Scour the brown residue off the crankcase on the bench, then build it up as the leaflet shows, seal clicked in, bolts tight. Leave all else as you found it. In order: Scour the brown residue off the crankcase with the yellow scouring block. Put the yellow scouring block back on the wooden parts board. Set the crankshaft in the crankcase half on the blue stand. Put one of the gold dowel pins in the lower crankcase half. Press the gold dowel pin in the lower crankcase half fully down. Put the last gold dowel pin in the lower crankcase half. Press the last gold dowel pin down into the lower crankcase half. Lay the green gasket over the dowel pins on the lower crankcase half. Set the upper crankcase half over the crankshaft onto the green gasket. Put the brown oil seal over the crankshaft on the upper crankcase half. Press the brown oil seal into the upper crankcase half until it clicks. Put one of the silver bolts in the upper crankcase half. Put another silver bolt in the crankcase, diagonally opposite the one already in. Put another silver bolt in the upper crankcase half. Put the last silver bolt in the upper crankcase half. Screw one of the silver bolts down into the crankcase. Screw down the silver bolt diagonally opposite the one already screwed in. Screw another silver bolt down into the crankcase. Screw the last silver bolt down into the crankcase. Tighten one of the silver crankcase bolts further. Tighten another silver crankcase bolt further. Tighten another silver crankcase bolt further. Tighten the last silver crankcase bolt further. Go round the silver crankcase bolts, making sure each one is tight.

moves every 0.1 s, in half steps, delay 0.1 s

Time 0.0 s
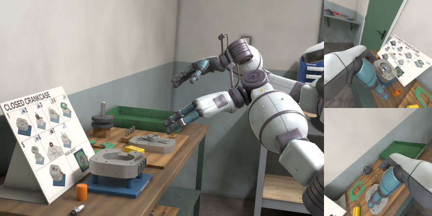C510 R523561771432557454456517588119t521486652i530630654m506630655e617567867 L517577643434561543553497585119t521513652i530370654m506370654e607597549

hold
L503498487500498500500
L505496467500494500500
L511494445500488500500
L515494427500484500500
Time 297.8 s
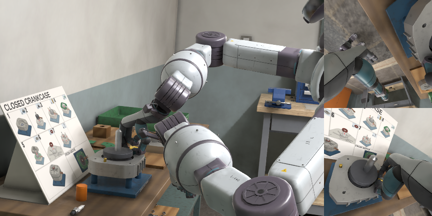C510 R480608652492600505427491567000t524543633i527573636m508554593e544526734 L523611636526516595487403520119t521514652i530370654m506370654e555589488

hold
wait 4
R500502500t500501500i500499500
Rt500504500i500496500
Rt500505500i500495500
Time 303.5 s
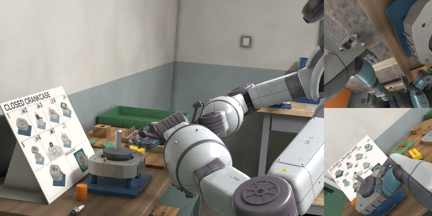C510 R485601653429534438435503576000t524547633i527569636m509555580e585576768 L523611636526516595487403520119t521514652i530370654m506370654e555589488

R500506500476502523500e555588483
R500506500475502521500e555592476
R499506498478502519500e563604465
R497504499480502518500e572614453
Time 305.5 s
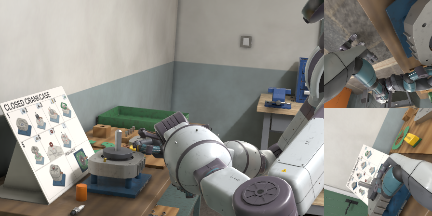C510 R485603653424491436435510576000t524547633i527569636m509555580e622630743 L523611636526516595487403520119t521514652i530370654m506370654e555589488

Re514516481
R500504500e514516481
Re514516481
R500504500e514516481
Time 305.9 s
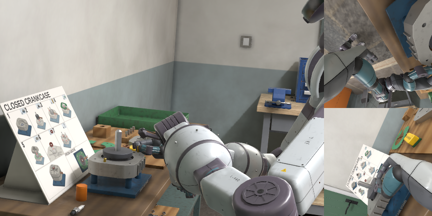C510 R485604653424491436435510576000t524547633i527569636m509555580e625633739 L523611636526516595487403520119t521514652i530370654m506370654e555589488

Re513516479
R500502500e513516479
R501504502e514516481
Re513516479
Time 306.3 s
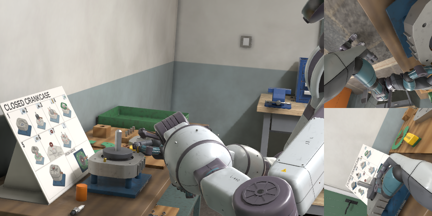C510 R485604653424491436435510576000t524547633i527569636m509555580e628636735 L523611636526516595487403520119t521514652i530370654m506370654e555589488

R500502500e512514477
R500500500e496496505
hold
hold
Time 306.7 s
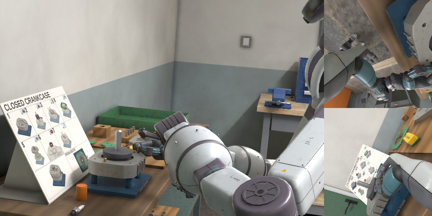C510 R485605653424491436435510576000t524547633i527569636m509555580e630638733 L523611636526516595487403520119t521514652i530370654m506370654e555589488

hold
hold
hold
Rt501502499i501498499
Rt500501500i500499500
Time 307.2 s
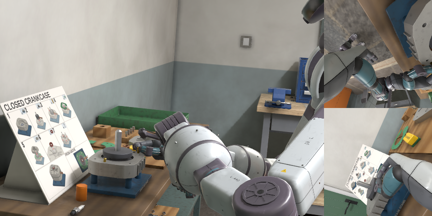C510 R485605653424491436435510576000t524547633i527569636m509555580e629637734 L523611636526516595487403520119t521514652i530370654m506370654e555589488

Rt500499500i500501500
hold
Rt500498500i500502500
Rt500497500i499504500m500499503
